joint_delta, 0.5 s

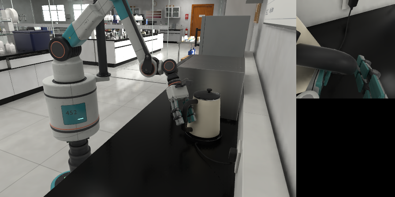R joints -52 48 155 -31 67 53, 538 464 124, 62 2 -79, 10 -99 5, 53. Torso joints 187. Camera 1241 11 540, -87 34 -36, 36 93 0

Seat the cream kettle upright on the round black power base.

R469431487495514530500
